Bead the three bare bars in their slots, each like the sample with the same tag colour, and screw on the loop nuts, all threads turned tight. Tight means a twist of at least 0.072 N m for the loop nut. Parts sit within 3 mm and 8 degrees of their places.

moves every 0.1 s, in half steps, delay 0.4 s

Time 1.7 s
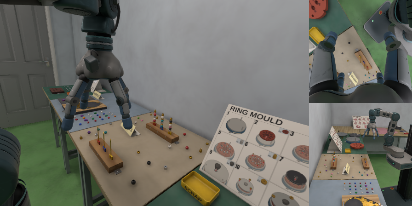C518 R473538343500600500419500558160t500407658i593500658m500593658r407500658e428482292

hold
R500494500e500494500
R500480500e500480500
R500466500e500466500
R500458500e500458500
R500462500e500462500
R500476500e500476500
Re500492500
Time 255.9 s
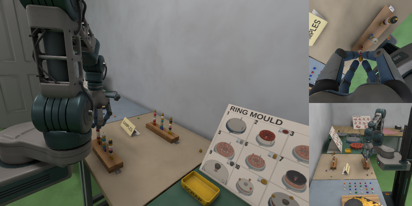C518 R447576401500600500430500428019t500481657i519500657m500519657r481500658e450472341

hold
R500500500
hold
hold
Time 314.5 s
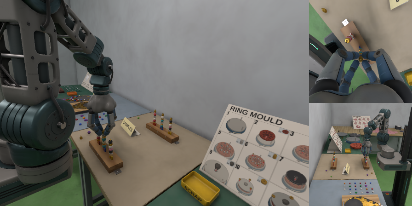C518 R457577389500600500587500451018t500482657i519500657m500519657r482500657e443472330

R500500500500380498500e494500502
R500500500500380500500
R498500498498380500500
R502500502500380500500e500500500
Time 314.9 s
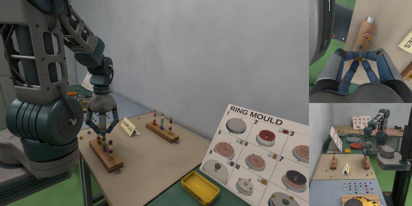C518 R457577389500600500593500537018t500481657i519500657m500519657r481500657e446472330

R502500500500380500500
R498498498500380498500e498500502
R500500502500380498500
R500500500498380498500
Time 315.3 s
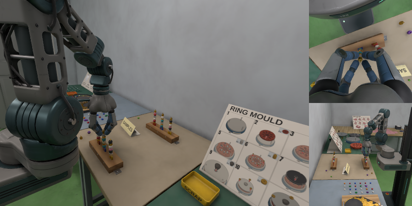C518 R457577389500600500530500596019t500481657i519500657m500519657r481500657e446472330

R500500500498380500500e496502502
R500500500500380500500
R498500498500380500500
R500500502500380498500e500498500
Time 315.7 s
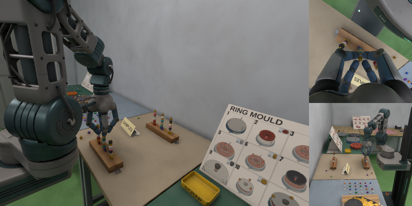C518 R457577389500600501445499583019t500481657i519500657m500519657r481500657e445472330

R502500502500380498500
R498498498500380500500e498500500
R500500500500380500500
R500502500500380500500
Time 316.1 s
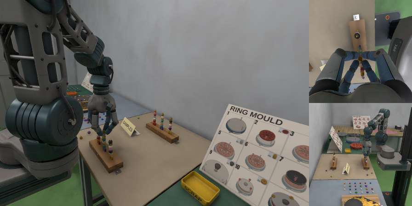C518 R457577389500600500400500510019t500481657i519500657m500519657r481500657e446472330

R500500500500406500500
R502500500500454498500
R500500500500488498500
hold
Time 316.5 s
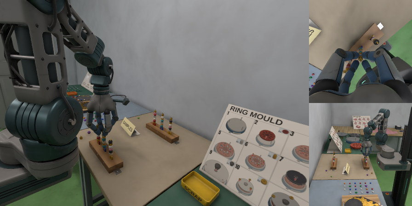C518 R457577389500600500430500429019t500481657i519500657m500519657r481500657e445472330

hold
hold
Rt500504500i495500500m500495500r504500500
R500500500500502500500
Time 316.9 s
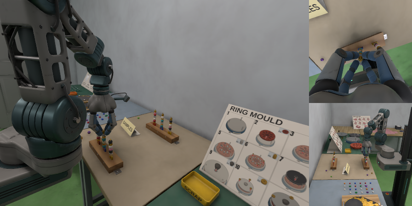C518 R457577389501600500456500410019t500481657i519500657m500519657r481500657e446472330

Rt500504500i495500500m500495500r505500500
R500500500500502500500t500504500i499500500m500495500r505500500
R500500500500504500500t500504500m500500499r505500500
R500500500500512500500t500503499i493500497m500494497r505500498
R500500500500552502500t500510494i481500490m500482490r516500491e490500502
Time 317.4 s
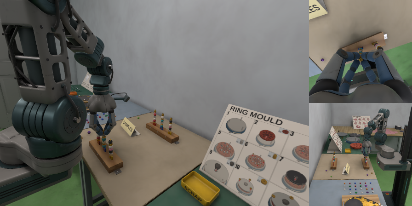C518 R457577389501600500455500411011t500485657i516500658m500515658r485500657e446472330

R500500500500594502500t500514491i474500485m500475485r522500485
R500500498500614500500t500514491i474500484m500475485r523500485
R500500500500616500500t500516490i472500482m500474483r525500483
R500500500500618500500t500518489i470500479m500471480r527500481
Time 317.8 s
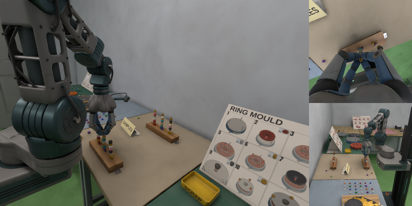C518 R457577389501600500447500415009t500486658i515500658m500515658r487500658e446472330

R500500500500618500500t500518489i468500478m500470479r529500480
R498500500500618500500e486500501
R498500500500618500500r528500479
R498500498502618500500
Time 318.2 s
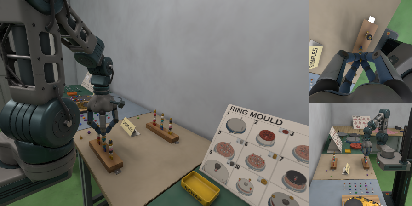C518 R457577389500600500402500481006t500487656i514500657m500513657r488500657e445472330

R498500500502616502500
R498500500500616502500
R498500500500618502500
R498500500500618500500e502500498
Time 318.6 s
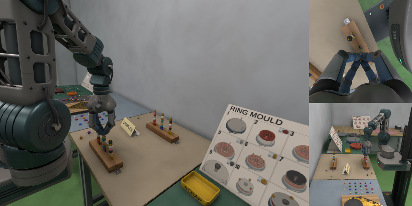C518 R458577389501600500423501563006t500487656i513500657m500512657r488500657e442472331

R498500500500614500500
R498500502500592500500
R498498500500570500500
R498500500502558500500
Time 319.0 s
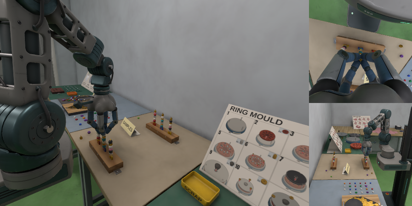C518 R458577389500600500498500600006t500487656i513500657m500513657r488500656e441472331

R498500502502556500500
R498498502500556500500e508498500
R498500502500556502500
R498500502500556502500
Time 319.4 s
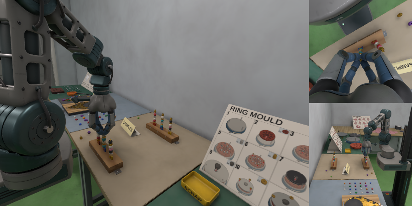C518 R458577389501600500558500581006t500487656i513500657m500513657r488500656e441473331

R498498500500556500500
R498500502500556500500
R498500502500556500500e504498498
R498498502502558500500
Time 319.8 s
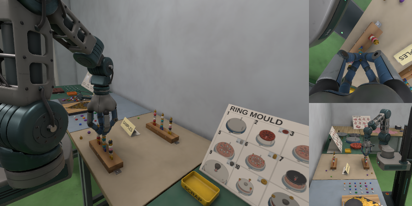C518 R458577389500600500586500551006t500488656i513500657m500513657r488500656e442472330

R500500502500558500500
R498498502500556500500
R500498502500556500500
R500498502502556500500e506498498
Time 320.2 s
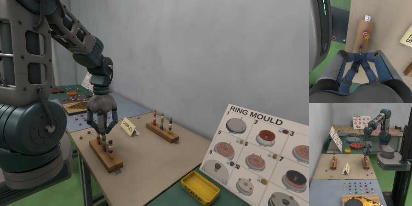C518 R457577389500600500599500511006t500488656i513500657m500513657r488500656e441473331

R500498502502556500500
R500500502500556500500t500516491i472500481m501472482r526500483
R498498502500558500500t500518489i469500478m501470479r529500480
R500498502500558500500m501470479
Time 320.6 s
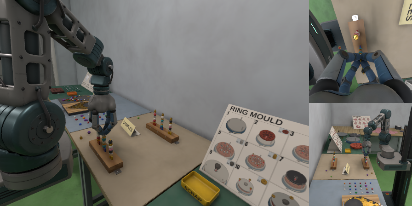C518 R457577389500600500595500469006t500488656i513500657m500513657r488500656e441473331

R500498502500558500500m501469478e504500498
R500498500500558500500t500513493i476500485m501476485r522500486
R500498500500556500500m501476485
R500498500500556500500t500515491i473500482m501473482r525500483
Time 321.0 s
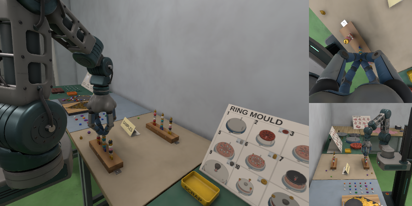C518 R457577389500600500574500433006t500488656i513500657m500513657r488500656e441472331

R500500500500558500500t500513493i476501485m501476485r522501486
R500500500502558500500t500515491i473501482m501473482r525501483
R500498500502554500500t500517490i470501480m501471480r528501481
R500498500500534500500t500516491i472501481m501472481r526501482
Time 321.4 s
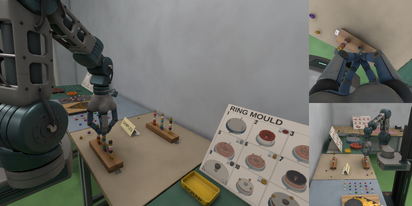C518 R457577389500600500541500409007t500487656i513500657m500513657r488500656e442472330

Rt500517490i470501479m501471480r528501481
R500500500500500500500t500518489i469501478m501469478r529501479
Rm501469478
Rm501469478
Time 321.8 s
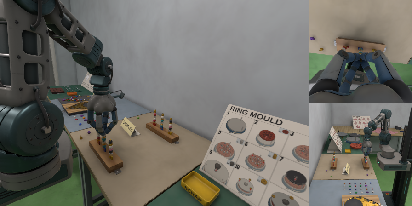C518 R457577389500600500503500400006t500488656i513500657m500513657r488500656e441473330

hold
R500500500500500500500
hold
R500500500500504500500
R500500500500510500500
R500500500500514500500
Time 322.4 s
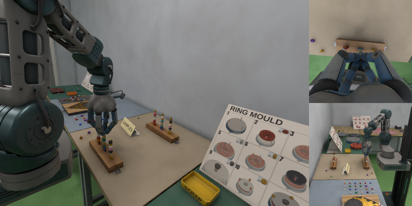C518 R457577389500600500502500400006t500488656i513500657m500513657r488500656e441473330

R500500500500514500500
R500500500500512500500
R500500500500512500500
R500500500500510500500
hold
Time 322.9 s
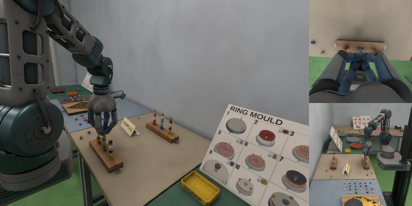C518 R457577389501600500495500400006t500488656i513500657m500513657r488500656e440473331

hold
hold
hold
hold
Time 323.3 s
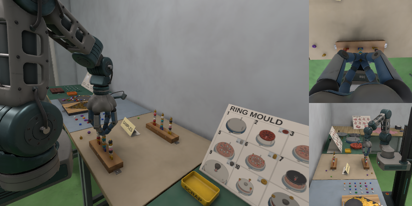C518 R457577389501600500489500401006t500488656i513500657m500513657r488500656e440473331

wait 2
Rt500511494i480501488m501480488r518501489
Rt500502499i496500498m500497498r503500498
R500498500t500498500i502500500m500502500r498500500
R500494500t500496500i504500500m500504500r496500500
R500480500t500492500i509500500m500508500r492500500
R498466502t500485500i515500499m500514499r485500500
R492464508500496500500t500489501i511500500m500511500r488500501
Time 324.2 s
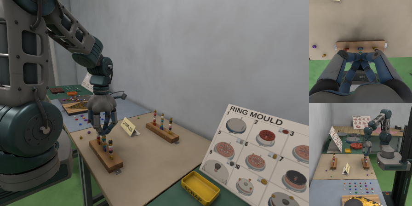C518 R457577389501600500489500401007t500487656i514500657m500513657r487500657e440473331

R479470515500486500500t500494501i506500500r493500501
R463480530500470500500
R448490540500454502500
R442498547500444502500
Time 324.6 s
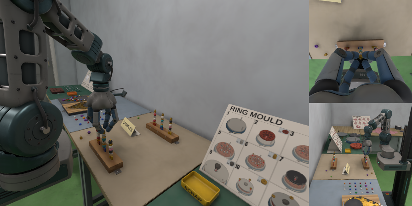C518 R457573389501600500488500401024t500478656i522500657m500521657r479500657e440472328

R440502547500438500500
R440508545500436500500
R440512545500436500500e523500557
R442518545500438500500e523500565
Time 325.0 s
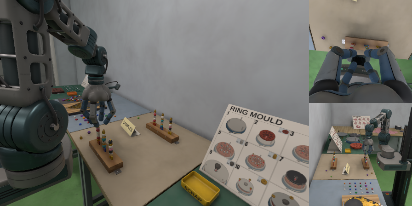C518 R450568395500600500509500400037t500472657i528500657m500528657r472500658e441472330

R444526545500438500500e515502571
R444534541500438502500e505504572
R448540540500438502500e499504574
R456548536500438500500e492504576
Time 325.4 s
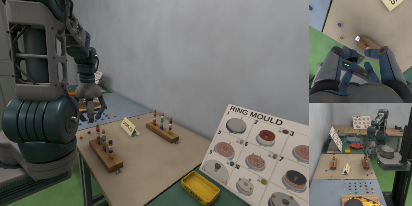C518 R437570404501600500553500415037t500472657i528500657m500528657r472500658e445473340

R461554530502438500500
R469562523502440502500
R479566515502444502500
R490560510502458500500
